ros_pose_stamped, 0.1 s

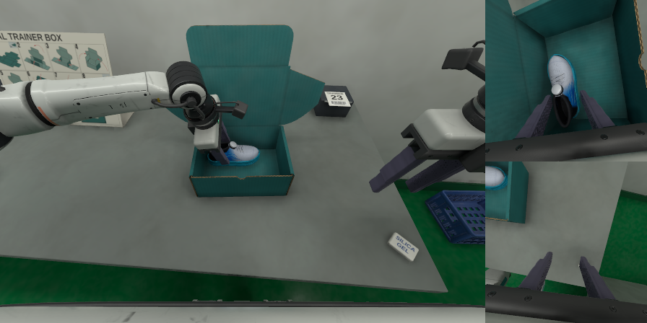R 334 -290 176, 9 0 -100, 0 -100 0, 60. L 522 53 63, 27 -17 -95, -96 -1 -28, 62. Base. Head 0 52. Camera 146 0 483, 62 0 -78, 0 -100 0
right_pose: {position: {x: 0.3340, y: -0.2902, z: 0.1758}, orientation: {x: -0.999, y: 0.001, z: -0.046, w: 0.000}}
right_gripper: {position: 0.0605}
left_pose: {position: {x: 0.5219, y: 0.0532, z: 0.0630}, orientation: {x: -0.691, y: 0.704, z: -0.159, w: 0.038}}
left_gripper: {position: 0.0624}
base: {forward: 0.0000, left: 0.0000, turn_left: 0.000}
head: {pan: 0.001, tilt: 0.901}

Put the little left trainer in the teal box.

right_pose: {position: {x: 0.3337, y: -0.2904, z: 0.1756}, orientation: {x: -0.999, y: 0.001, z: -0.046, w: 0.000}}
left_pose: {position: {x: 0.5219, y: 0.0532, z: 0.0701}, orientation: {x: -0.691, y: 0.704, z: -0.159, w: 0.038}}
base: {forward: -0.0001, left: 0.0000, turn_left: 0.000}
